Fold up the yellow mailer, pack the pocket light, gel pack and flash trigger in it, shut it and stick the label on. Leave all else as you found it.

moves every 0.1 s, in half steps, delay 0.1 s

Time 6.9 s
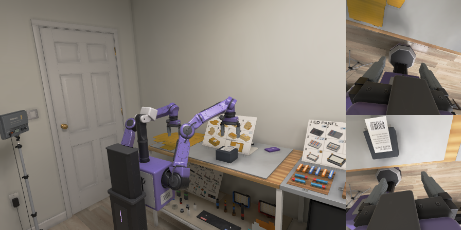C511 R592608583500600500578500437094e519587559 L501620641500600500578500437094e421592645

hold
R500498500 L500498500
R500492500e500492500 L500492500e500492500
R500484500e500484500 L500484500e500484500
R500474500e498472500 L500472500e500472500
R500464500e498462500 L500464500e500462500
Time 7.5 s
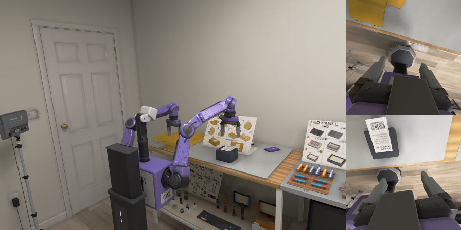C511 R592606583500600500578500437094e519586559 L501618641500600500578500437094e421591645

R500452500e500452500 L500454500e500454500
R500444500e502446500 L500444500e500446500
R500434500e504442496 L500436500e502440496
R500430500e506440494 L500430500e502438494
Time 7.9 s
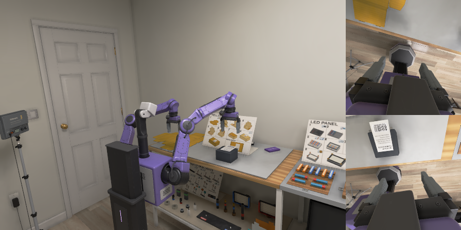C511 R592599583500600500578500437094e519580559 L501611641500600500578500437094e422584645

R500430500e506440494 L500432500e502438494
R500436500e502442498 L498436498e500440498
R498442500e500442500 L498440500e500442500
R500444500e500442500 L500442500e500444500
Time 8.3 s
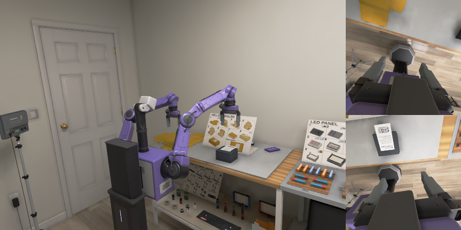C511 R592588583500600500578500437094e520570558 L501600641500600500578500437094e422575644

R500442500e500442498 L500442500e500442500
R500440500e502442498 L500440500e500442498
R500442500e500442500 L500442500e500442500
R500444500e498444502 L500444500e500444502
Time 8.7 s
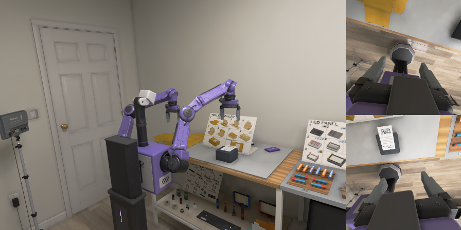C511 R592579583500600500578500437094e520561558 L501591641500600500578500437094e422566644

R500442500e498442502 L500444500e500444500
R500444500e498442502 L500444500e500442502
R500440500e500442500 L500440500e500440500
R500442500e498442500 L500442500e500442500
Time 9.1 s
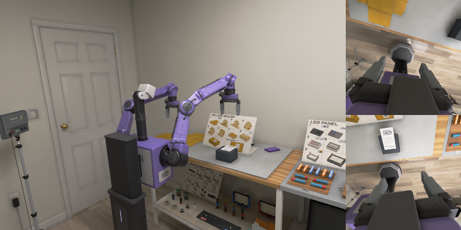C511 R592569583500600500578500437094e520550558 L501581641500600500578500437094e422554644

R498440500e500442498 L500440500e500442498
R498442500e500444500 L500442500e500444500
R500444500e500444500 L500444500e500444500
R500442500e500444500 L498442500e500444500
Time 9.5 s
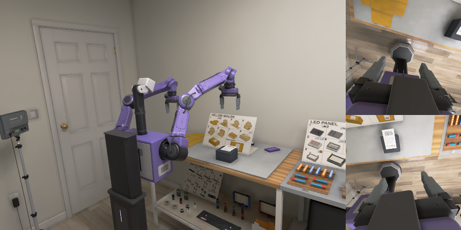C511 R592561583500600500578500437094e520543558 L501573641500600500578500437094e422547644

R500444500e500444500 L498444500e498444500
R500446500e498444500 L500446500e498444502
R500446500e498444500 L500446500e500444502
R500444500e498442500 L500446500e500444500
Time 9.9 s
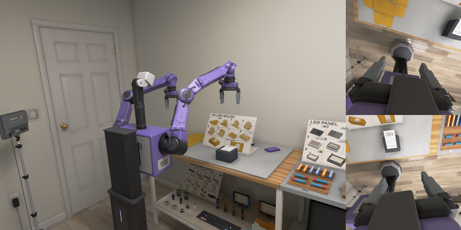C511 R592552583500600500578500437094e520534558 L501564641500600500578500437094e422538644

R500444500e498442500 L500444500e500444500
R500442500e500442500 L500442500e500442500
R500442498e500442500 L500440500e500442500
R500442500e500442500 L500442500e500442500
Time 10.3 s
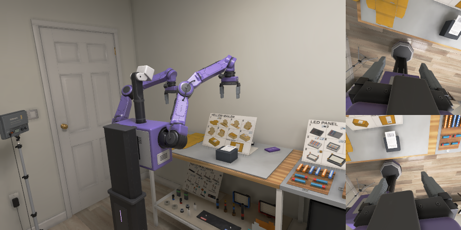C511 R592543583500600500578500437094e520525558 L501555641500600500578500437094e422530644

R500442500e500442500 L500442500e500442500
R500442500e500442500 L500442500e500442500
R500442500e500442500 L500442500e500442500
R498444500e498442502 L500444500e498444502
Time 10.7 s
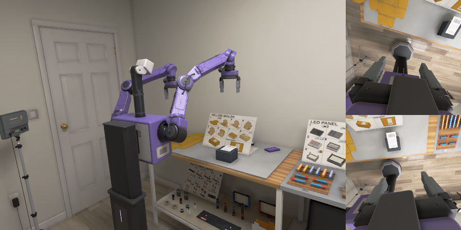C511 R592534583500600500578500437094e520516558 L501546641500600500578500437094e422520644

R498450500e494444506 L498452500e498446506
R498460500e490450508 L498460500e496452508
R500472500e494464506 L498472500e496464506
R500482500e496478504 L500482500e500478502
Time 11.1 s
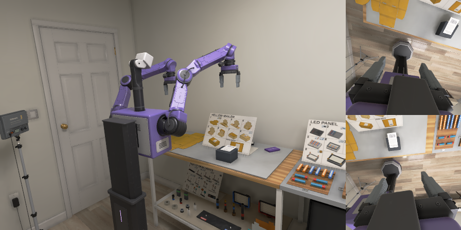C511 R592526583500600500578500437094e519507558 L501538641500600500578500437094e422512645

hold
hold
hold
hold
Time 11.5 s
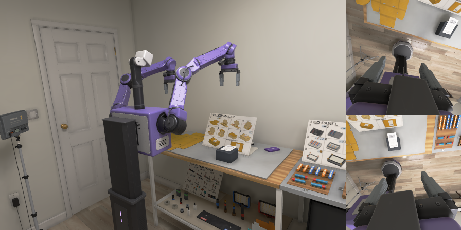C511 R592525583500600500578500437094e519504559 L501537641500600500578500437094e421509645

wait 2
L500500502
L504502508504500498500
L509504520508498494500
L513506531512498490500
